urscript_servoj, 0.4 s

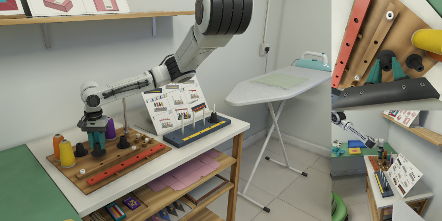R joints 56 58 -105 94 57 -80 113, 827 -77 875, 0 0 -100, 93 37 0, 30. Torso joints 583. Base. Camera 176 641 1396, 40 -84 -38, -91 -42 -2
servoj([0.9765, 1.0126, -1.8289, 1.6363, 0.9869, -1.3898, 1.9771])
rq_move(173)
set_torso([0.583])
set_base([0.000, 0.000, 0.0000])

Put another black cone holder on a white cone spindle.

servoj([1.1887, 1.0821, -1.8490, 1.7532, 1.0361, -1.4204, 1.8649])
rq_move(186)
set_base([0.000, 0.000, 0.0002])
